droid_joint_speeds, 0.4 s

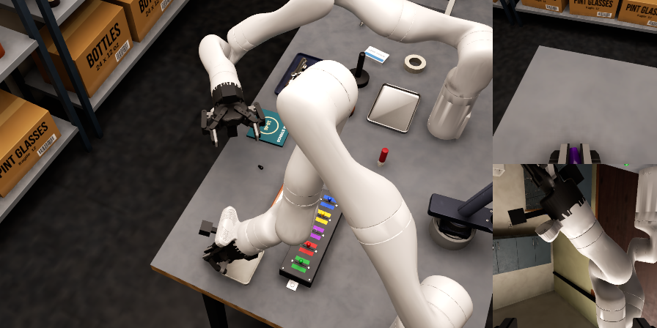R joints 12 72 2 60 -82 108 -48, 529 61 232, -50 86 8, -87 -50 0, 85. L joints 25 45 8 136 -20 -36 -9, 524 260 27, 61 9 -79, 14 -99 0, 8. Camera 244 703 1143, 22 -53 -82, -94 -35 -2

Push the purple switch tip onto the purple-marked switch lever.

[0.00, 0.00, 0.00, 0.00, 0.00, 0.00, 0.00, 0.00, -0.01, -0.18, 0.04, 0.00, 0.06, 0.19, 0.11, 1.00]
